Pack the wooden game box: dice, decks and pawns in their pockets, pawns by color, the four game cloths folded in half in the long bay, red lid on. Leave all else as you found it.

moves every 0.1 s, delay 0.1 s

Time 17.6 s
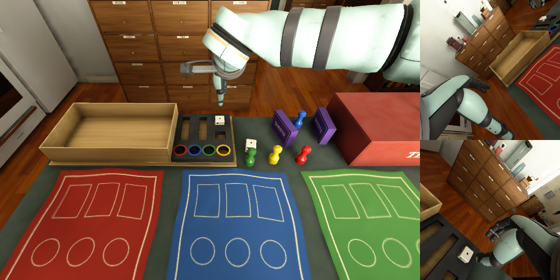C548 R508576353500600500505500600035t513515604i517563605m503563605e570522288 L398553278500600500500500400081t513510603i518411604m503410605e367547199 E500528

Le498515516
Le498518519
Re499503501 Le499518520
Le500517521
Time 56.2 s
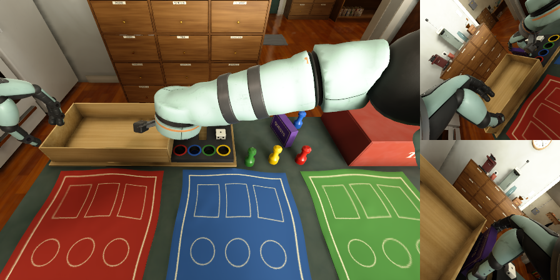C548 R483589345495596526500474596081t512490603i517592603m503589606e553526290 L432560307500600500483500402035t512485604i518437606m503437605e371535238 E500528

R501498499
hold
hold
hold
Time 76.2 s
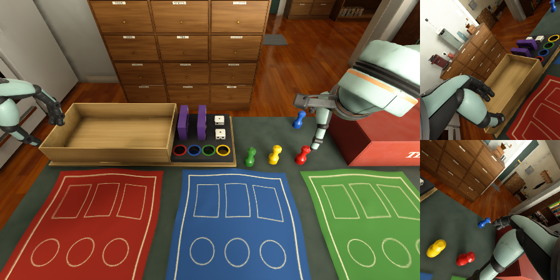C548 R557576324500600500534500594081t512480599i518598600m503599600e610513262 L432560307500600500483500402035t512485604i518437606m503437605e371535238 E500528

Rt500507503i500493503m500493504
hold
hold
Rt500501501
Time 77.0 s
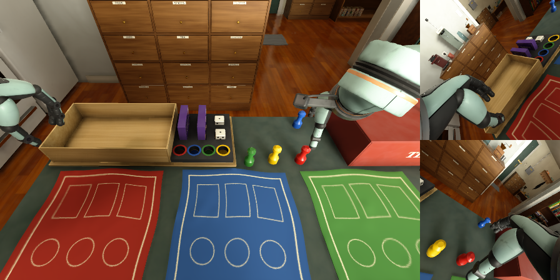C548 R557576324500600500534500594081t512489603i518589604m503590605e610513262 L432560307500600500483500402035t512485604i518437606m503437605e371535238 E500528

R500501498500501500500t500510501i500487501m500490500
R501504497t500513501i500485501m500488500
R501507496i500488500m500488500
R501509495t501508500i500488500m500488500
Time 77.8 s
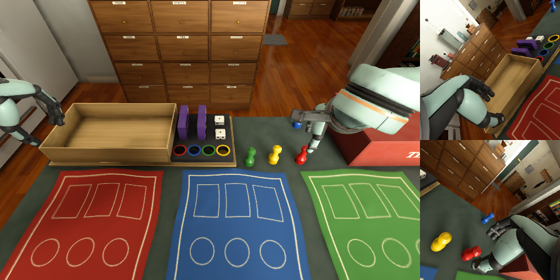C548 R557582322500600500535500594049t513505604i518567605m503567605e611515263 L432560307500600500483500402035t512485604i518437606m503437605e371535238 E500528

R501511499t500508500i500494500m500498500
R500510499t500504500i500499500m500499500
R500508499t500505500
R500505499t500506500i500498500m500497500
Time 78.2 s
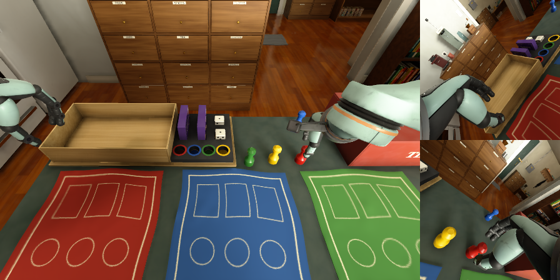C548 R557587322500600500535500594038t513512604i517562605m503564605e611517264 L432560307500600500483500402035t512485604i518437606m503437605e371535238 E500528

R500503499t500501500i500501500m500499500
hold
Rm500501500
Rm500501500
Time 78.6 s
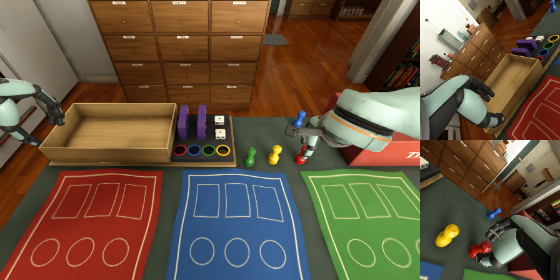C548 R557590322499600500535500594036t513515604i518563605m503563605e611518265 L432560307500600500483500402035t512485604i518437606m503437605e371535238 E500528

hold
Rt500503500i500497500m500497500
R501498499t500505500i500495500m500495500
R502498499500500499500i500495500m500495500
Rt500504500i500495500m500495500
Rt500504500i500495500m500495500
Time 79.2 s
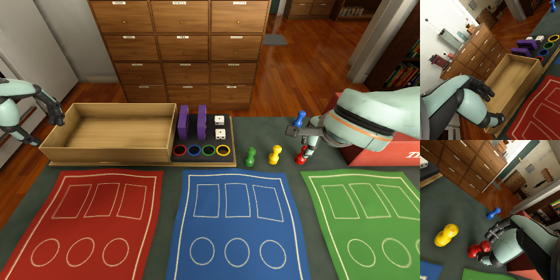C548 R558589322500600500535500594028t513518604i517559605m503559605e611518265 L432560307500600500483500402035t512485604i518437606m503437605e371535238 E500528

Rt500504500i500495500m500495500
Rt500504500i500494500m500495500
Rt500504500i500494500m500495500
Rt500504500i500494500m500495500
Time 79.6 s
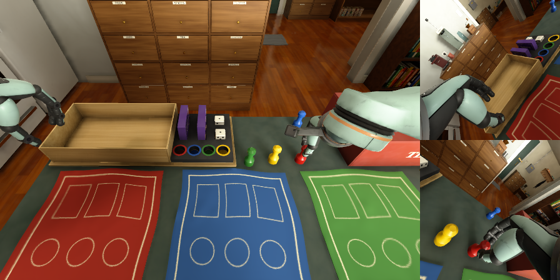C548 R558589322500600500535500594018t513522604i517553606m504553605e611518265 L432560307500600500483500402035t512485604i518437606m503437605e371535238 E500528

Rt500499500i500499500m500495500
Rt500501500i500498499m500499500
Rt500506498i500495498
Rt500511497i500493498m500499499
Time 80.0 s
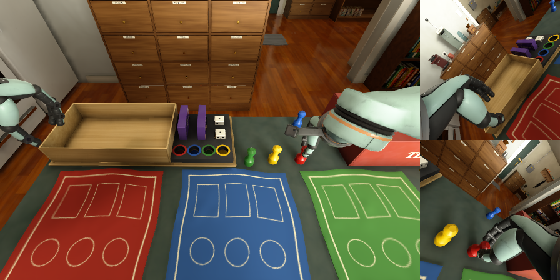C548 R558589322500600500535500594016t513522605i518551606m503550606e611518265 L432560307500600500483500402035t512485604i518437606m503437605e371535238 E500528

hold
Rt501508498m500497498
hold
Rt501508498
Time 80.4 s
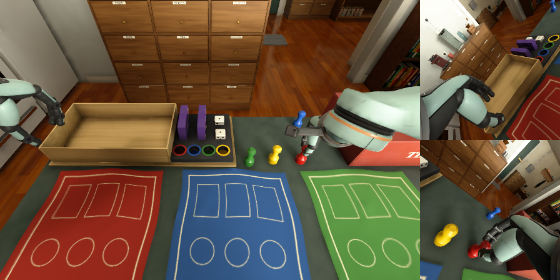C548 R558589322500600500535500594014t512524604i518550606m503550605e611518265 L432560307500600500483500402035t512485604i518437606m503437605e371535238 E500528

Rt501509498
hold
R500498499i499493498
R500495498
R500490498t502510498
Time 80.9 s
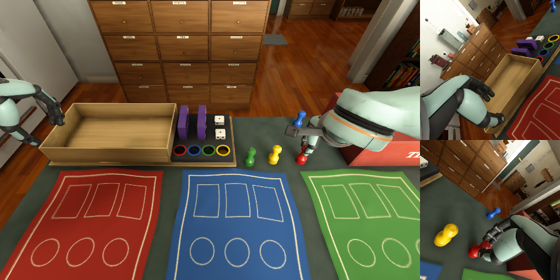C548 R558589321500600500535500594014t513524604i518550606m503550605e610518265 L432560307500600500483500402035t512485604i518437606m503437605e371535238 E500528

R500481499
R500474499
R500468499
R497466499i499492497
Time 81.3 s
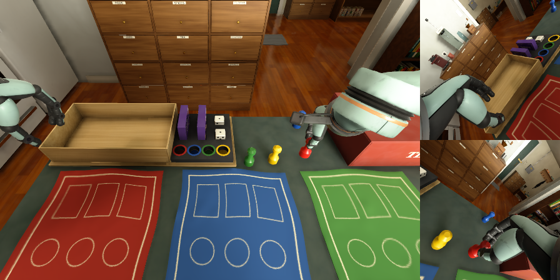C548 R557581321500600500535500594013t513524605i518550606m503550605e611515263 L432560307500600500483500402035t512485604i518437606m503437605e371535238 E500528

R487472500t501511497
R476482501
R468491502
R465496502e470491521
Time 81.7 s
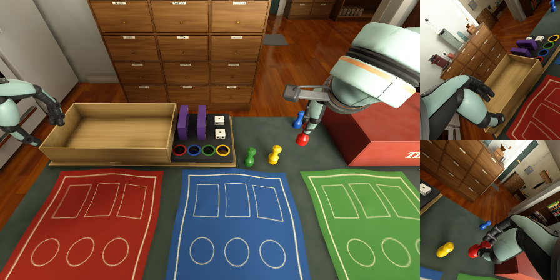C548 R550571322500600500535500594013t513524605i517550606m503550605e607510263 L432560307500600500483500402035t512485604i518437606m503437605e371535238 E500528

R464498501
R465498500
R465499500
R465499501
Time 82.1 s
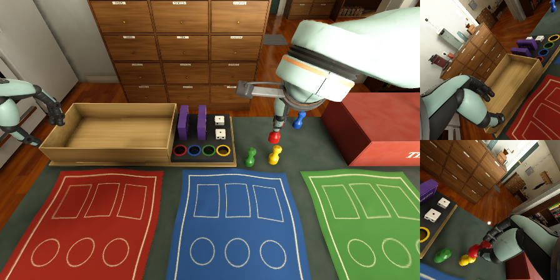C548 R534570323501600500535500594013t513524605i517550606m503550605e595507271 L432560307500600500483500402035t512485604i518437606m503437605e371535238 E500528

R465499502
R465498501
R466498501
R466498501
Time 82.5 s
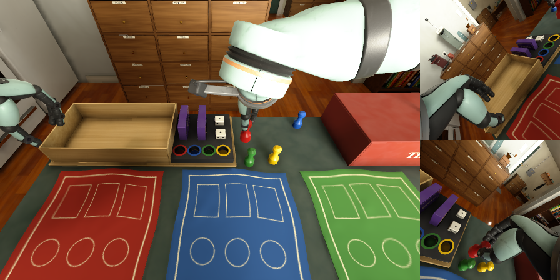C548 R518571324501600500535500594013t513524605i517550606m503550605e580506278 L432560307500600500483500402035t512485604i518437606m503437605e371535238 E500528

R465499501
R465499501
R466498501
R466498501
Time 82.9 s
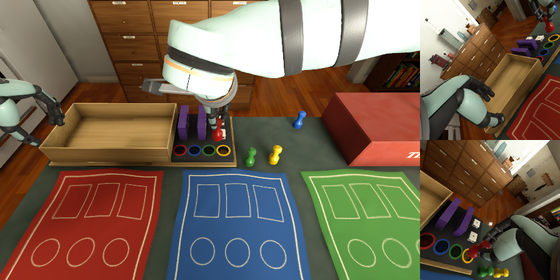C548 R503571325501600500535500594013t513524605i517550606m503550605e566506281 L432560307500600500483500402035t512485604i518437606m503437605e371535238 E500528

R465498501
R466500501
R470507500
R476515500
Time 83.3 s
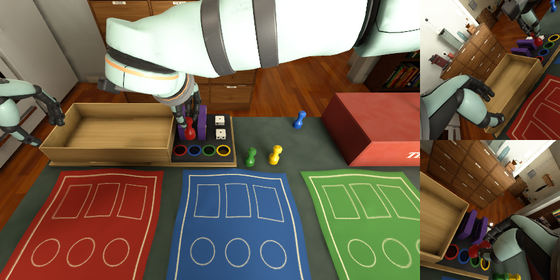C548 R487571326501600500535500594013t513524605i517550606m503550605e551508282 L432560307500600500483500402035t512485604i518437606m503437605e372535238 E500528

R487521500
R496522500
R501517499
R502510499
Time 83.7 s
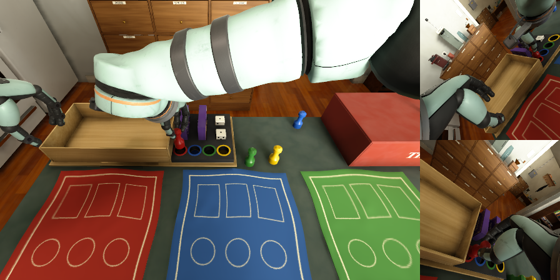C548 R482581326501600500535500594013t513524605i517550606m503550605e543514284 L432560307500600500483500402035t512485604i518437606m503437605e372535238 E500528

R501504499
hold
hold
hold
hold
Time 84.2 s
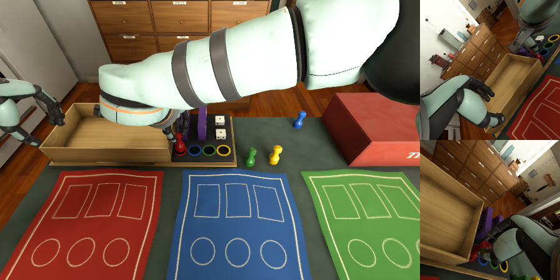C548 R482583326500600500535500594013t513524605i517550606m503550605e543515285 L432560307500600500483500402035t512485604i518437606m503437605e372535238 E500528

Rt500511496
R502498499
hold
hold
hold
